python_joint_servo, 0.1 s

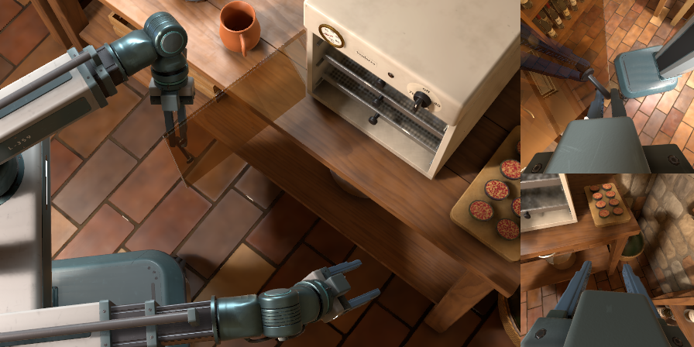R joints 0 49 69 23 -50 -33, 723 -96 219, 64 30 -71, 41 -91 0, 50. L joints 26 5 5 26 -107 -119, 403 230 182, -7 -51 -86, -99 12 1, 11. Torso joints 748. Camera 586 -371 1606, -2 34 -94, 99 -10 -6
right.servo_j([-0.004, 0.049, 0.069, 0.396, -0.868, -0.568])
right.gripper.move(0.050)
left.servo_j([0.455, 0.005, 0.005, 0.460, -1.860, -2.078])
left.gripper.move(0.011)
torso.move(0.748)

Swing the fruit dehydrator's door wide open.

right.servo_j([-0.005, 0.049, 0.069, 0.394, -0.869, -0.566])
left.servo_j([0.507, 0.009, 0.009, 0.428, -1.906, -2.198])
left.gripper.move(0.000)
